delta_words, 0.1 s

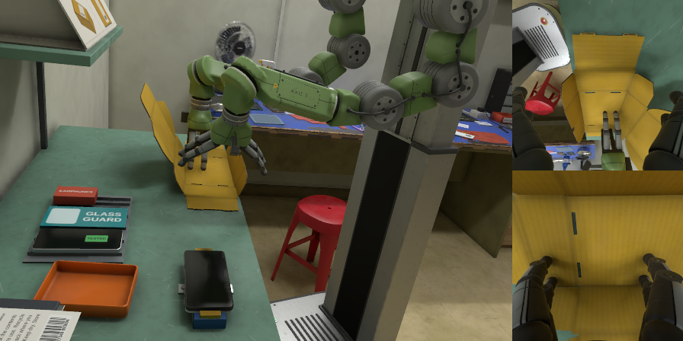R -117 482 1234, -1 100 0, 17 0 -99, 126, tips 18 -74 146, 18 75 146, -18 74 146, -18 -74 146. L -28 411 1005, -10 93 35, -99 -5 -16, 126, tips 18 101 128, 18 -100 130, -18 -101 130, -18 101 130. Base. Camera 1336, 5 38 92, 99 -13 0

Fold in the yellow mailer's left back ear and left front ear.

R right 2 down 11 away 2 tipaway 1 close 8t499504501i500491503m500496501r500504501 L left 3 down 19 near 27 tipaway 4 tipright 1t500501499i500498498m500499499r500501499 B500500500
